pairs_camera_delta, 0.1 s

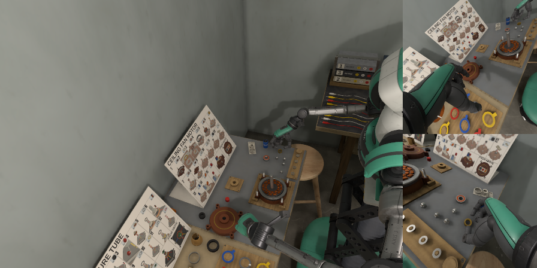R 418 81 1586, 7 93 36, -98 0 20, 17, tips 17 24 107, 17 69 108, 6 44 75, -10 40 66, -21 39 60. L 196 357 1106, 29 62 73, 52 54 -66, 55, tips 15 1 124, 15 -94 125, 6 -43 74, -10 -40 66, -22 -39 59. Base. Camera 1235, -13 -71 -70

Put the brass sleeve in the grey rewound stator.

R: position x=-1 y=+15 z=+9 rotation rx=-0.3 ry=+0.2 rz=+0.1 grip=-6 thumb thumb_x=+1 thumb_y=+5 thumb_z=+0 index index_x=+0 index_y=-5 index_z=+0 middle middle_x=+0 middle_y=+0 middle_z=+0 ring ring_x=+0 ring_y=+0 ring_z=-1 little little_x=+0 little_y=+0 little_z=+0 | L: position x=+0 y=+0 z=+0 thumb thumb_x=+0 thumb_y=+0 thumb_z=+0 index index_x=+0 index_y=+0 index_z=+0 middle middle_x=+0 middle_y=-1 middle_z=-1 ring ring_x=+0 ring_y=-1 ring_z=-1 little little_x=+0 little_y=+0 little_z=+0 | base forward=+0 left=+0 turn_left=+0.0
